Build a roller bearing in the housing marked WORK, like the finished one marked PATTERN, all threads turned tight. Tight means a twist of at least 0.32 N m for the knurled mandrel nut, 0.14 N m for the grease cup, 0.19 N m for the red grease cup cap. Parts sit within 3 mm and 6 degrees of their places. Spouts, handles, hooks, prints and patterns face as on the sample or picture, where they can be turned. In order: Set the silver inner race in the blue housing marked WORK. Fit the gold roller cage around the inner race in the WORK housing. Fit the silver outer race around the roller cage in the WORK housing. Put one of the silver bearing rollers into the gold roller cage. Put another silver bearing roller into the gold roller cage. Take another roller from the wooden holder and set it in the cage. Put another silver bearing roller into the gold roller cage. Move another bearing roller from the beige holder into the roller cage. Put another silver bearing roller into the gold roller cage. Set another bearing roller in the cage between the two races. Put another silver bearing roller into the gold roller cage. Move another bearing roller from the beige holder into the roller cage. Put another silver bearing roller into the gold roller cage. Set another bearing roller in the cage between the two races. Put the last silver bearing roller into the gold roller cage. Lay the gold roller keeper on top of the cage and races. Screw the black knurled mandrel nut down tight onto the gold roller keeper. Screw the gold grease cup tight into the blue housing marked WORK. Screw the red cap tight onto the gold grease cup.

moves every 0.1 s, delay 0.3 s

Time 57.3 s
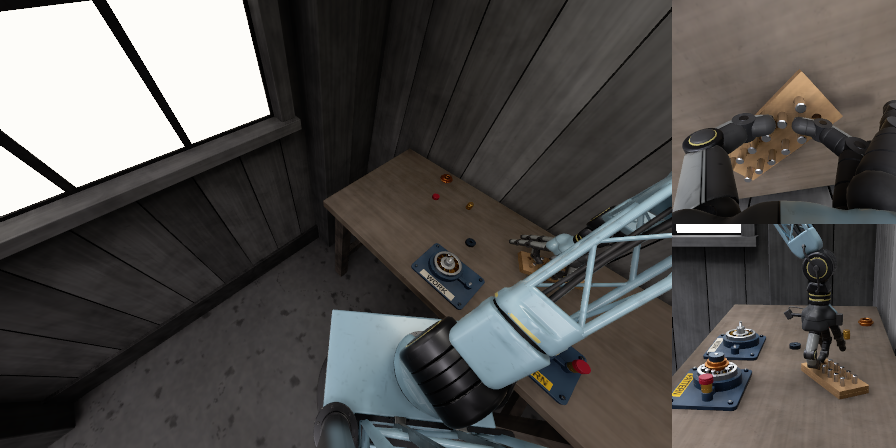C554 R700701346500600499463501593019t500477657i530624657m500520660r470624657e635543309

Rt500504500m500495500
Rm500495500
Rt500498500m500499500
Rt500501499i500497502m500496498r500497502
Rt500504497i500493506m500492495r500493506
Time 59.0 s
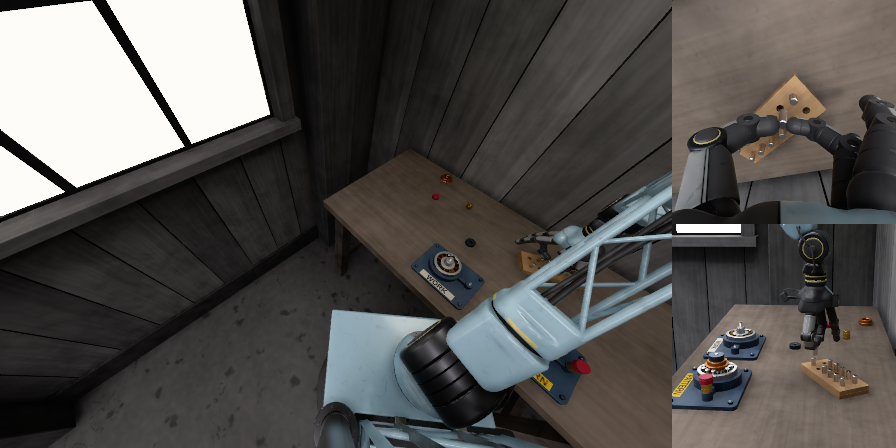C554 R697689346500600499461501592007t500482657i530604671m500513659r470604672e626533305

R448495497500492501500
R448496498499492501500
R448496498499492501500
R448496498500492501500
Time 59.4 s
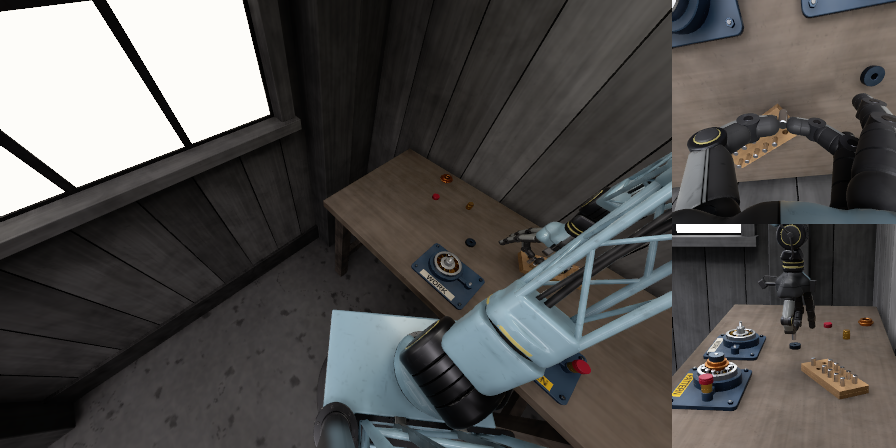C554 R677682344500600499452501588007t500482657i530597675m500513659r470597675e613523301

R448495497500492500500
R448495497500492500500
R447496498500492501500
R448496497500492501500
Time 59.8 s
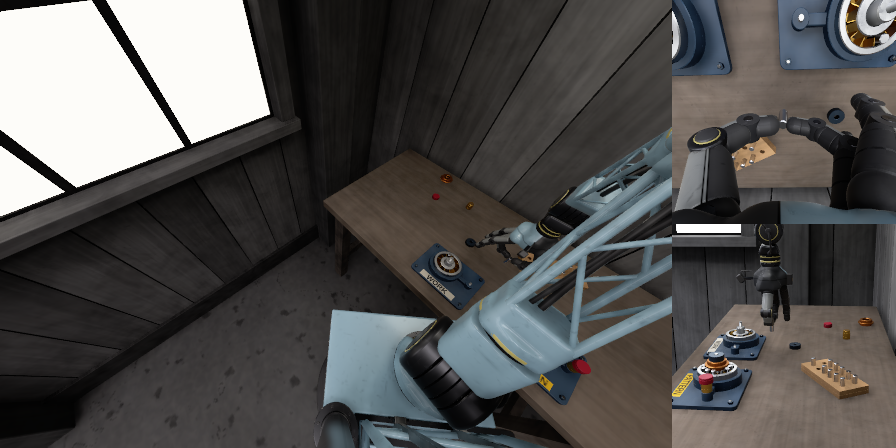C554 R652680343500600499441501580007t500482657i530595676m500513659r470595676e601516297

R448497497500492501500
R448500497500492501500
R454509498499493501500
R464519499499495501500
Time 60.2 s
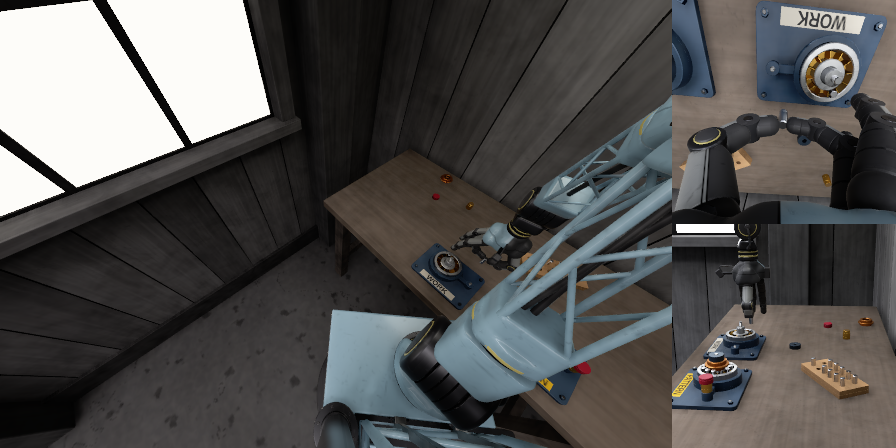C554 R629678342501600499431501573007t500482657i530595676m500513659r470595676e589511293

R476525500500497501500
R489523499
R497515499
R500506500
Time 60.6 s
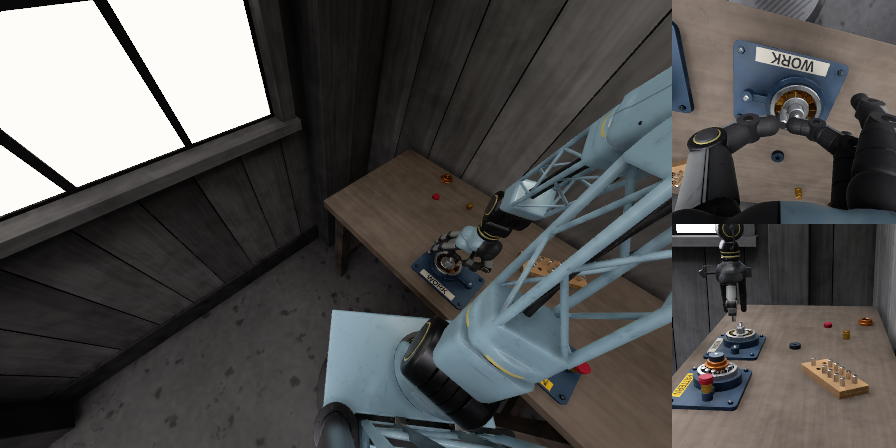C554 R610681341501600499424501565007t500482657i530595676m500513659r470595676e583510294

R500501500
hold
hold
R501504500
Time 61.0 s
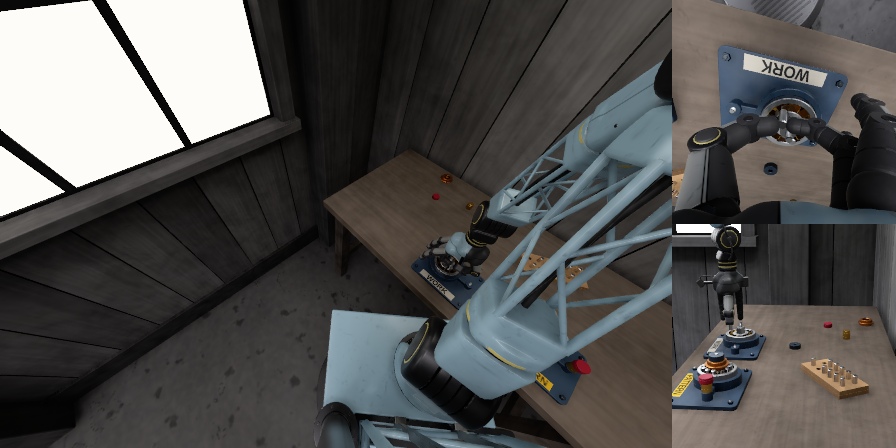C554 R606688341500600499423501564007t500482657i530595676m500513659r470595676e585512300

R501508500
R501510500
R500509500
R500508500
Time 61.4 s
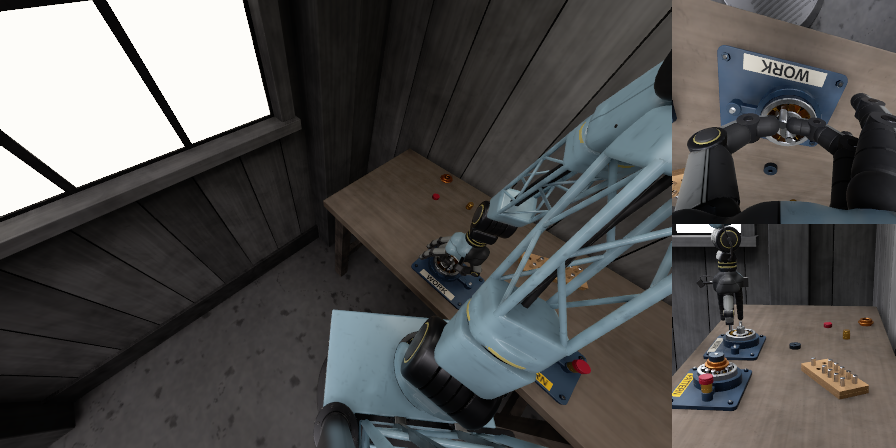C554 R607689341500600499423501564007t500482657i530595676m500513659r470595676e586513301

R500508500
R500509500
R499509500t500505498m500493497
Rt500502499m500497499
